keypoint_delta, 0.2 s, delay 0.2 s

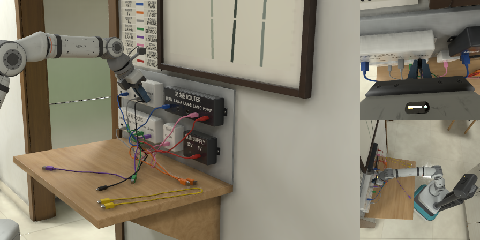R -123 351 1810, 48 81 33, 58 -1 -81, 10. Base. Camera 564, 0 23 97, 100 0 0

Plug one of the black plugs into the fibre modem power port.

R510501507507498492495499509 B500500500
